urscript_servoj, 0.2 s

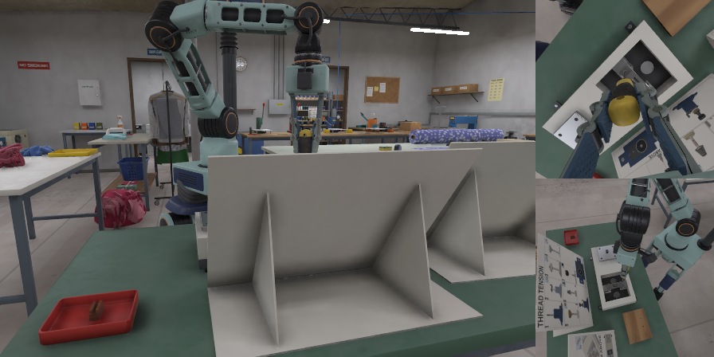R joints 69 48 98 106 -48 85 -83, 448 -38 243, 0 0 -100, 86 51 0, 30. Torso joints 359. Base. Camera 960 -654 318, -71 68 -20, 69 72 0
servoj([1.1992, 0.8371, 1.7077, 1.8446, -0.8305, 1.4891, -1.4451])
rq_move(199)
set_torso([0.359])
set_base([0.000, 0.000, 0.0000])

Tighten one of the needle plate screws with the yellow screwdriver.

servoj([1.2044, 0.7268, 1.6204, 1.8470, -0.7448, 1.4056, -0.9979])
rq_move(253)
